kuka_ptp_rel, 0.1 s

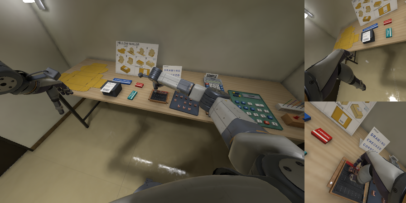R joints 67 28 -70 72 -147 80 -107, 713 -215 59, 0 0 -100, 86 -51 0, 16, tips 15 24 124, 15 67 125, 7 44 69, -10 41 62, -22 40 55. L joints 65 57 -42 121 61 -97 49, 518 260 257, 0 0 -100, -100 0 0, 96, tips 15 12 123, 21 -106 124, 4 -106 125, -13 -107 122, -28 -104 102. Torso joints 642. Base. Camera 128 -21 573, 66 -18 -73, -26 -96 0

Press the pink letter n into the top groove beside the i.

R: PTP_REL {A1 -0.22, A2 0.08, A3 -0.14, A4 0.49, A5 -0.13, A6 0.17, A7 0.42}
R: GRIP(12.8)
R: SET_middle({middle_x 0.0, middle_y 0.8, middle_z 1.2})
R: SET_ring({ring_x 0.0, ring_y -1.6, ring_z -0.1})
L: PTP_REL {A1 -0.02, A2 -0.02, A3 -0.02, A4 -0.09, A5 -0.02, A6 0.05, A7 -0.06}
